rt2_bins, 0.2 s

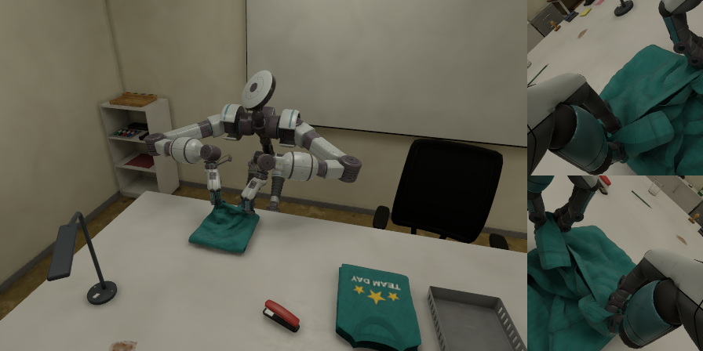R 666 -79 124, -6 -2 -100, 94 34 -7, 0, tips 21 55 150, 32 68 154, 6 66 152. L 691 115 125, -6 3 -100, -94 34 7, 1, tips 23 -48 152, 31 -71 155, 5 -69 154. Base. Camera 1945 508 1051, -85 -22 -49, -26 97 1

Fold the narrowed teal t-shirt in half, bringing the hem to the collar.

0 124 128 123 128 129 127 255 128 128 128 128 128 128 128 128 128 124 128 123 128 130 128 255 128 128 128 128 128 128 128 128 128 128 128 128
